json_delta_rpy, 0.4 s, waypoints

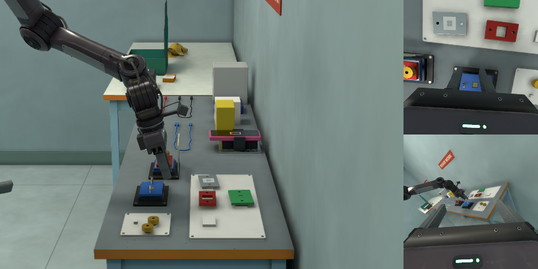R 306 -183 249, 51 86 -7, 76 -49 -44, 110. L 456 363 58, 27 8 -96, 29 -96 0, 36. Base. Camera 963 -1161 651, -25 92 -29, 96 26 0

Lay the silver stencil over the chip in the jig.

{"right": {"position": {"x": 0.4, "y": 0.1, "z": -0.1}, "rotation": {"roll": 0.1, "pitch": 0.0, "yaw": 0.0}}, "left": {"position": {"x": 72.0, "y": 69.8, "z": -4.2}, "rotation": {"roll": -0.6, "pitch": 1.6, "yaw": 2.8}, "grip": 0.85}, "base": {"forward": -0.1, "left": 0.1, "turn_left": 0.0}}
